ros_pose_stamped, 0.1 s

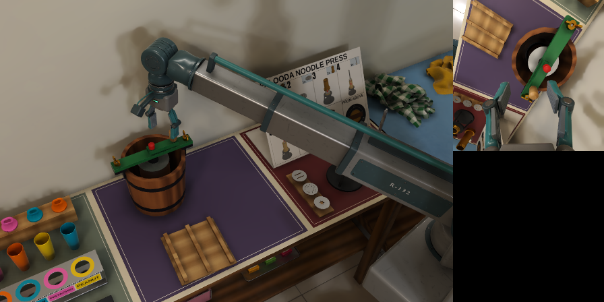R 759 357 314, -2 7 -100, 95 32 0, 60. Base. Camera -62 837 1234, 52 -44 -73, -64 -77 1
pose: {position: {x: 0.7594, y: 0.3572, z: 0.3143}, orientation: {x: -0.582, y: -0.812, z: -0.022, w: 0.031}}
gripper: {position: 0.0605}
base: {forward: 0.0000, left: 0.0000, turn_left: 0.000}

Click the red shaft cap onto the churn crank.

finished: true
